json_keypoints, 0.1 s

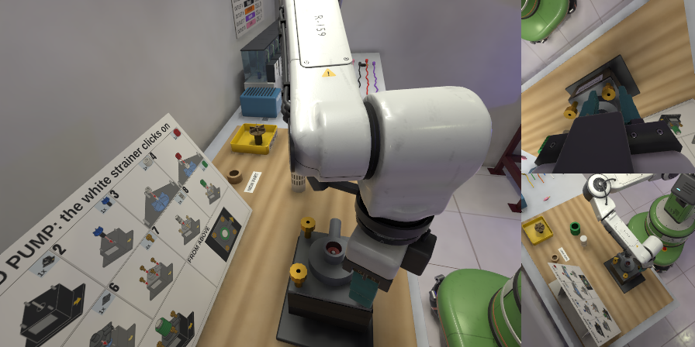R 620 247 150, 0 0 -100, 42 91 0, 39. Base. Camera 691 446 494, 23 -74 -63, -97 -21 -10
{"arm": {"points": [620.0, 247.0, 269.8, 607.8, 220.6, 149.7, 632.5, 273.7, 149.8]}, "base": [0.0, 0.0, 0.000]}

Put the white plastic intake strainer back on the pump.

{"arm": {"points": [627.7, 228.8, 292.2, 619.7, 192.0, 172.2, 635.7, 265.9, 172.3]}}
